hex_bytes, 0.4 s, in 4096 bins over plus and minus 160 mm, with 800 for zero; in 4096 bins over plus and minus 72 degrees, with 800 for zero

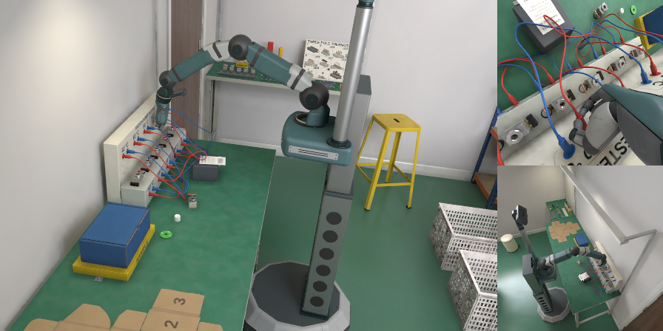R -334 838 1921, -25 71 65, -5 66 -75, 0, tips 18 35 106, 19 56 108, 7 45 62. Base. Camera 1824, 4 47 88, 100 -8 0

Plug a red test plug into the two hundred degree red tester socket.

7A67F7822800800800FFF8078377E080C7D97DA800800800800800800
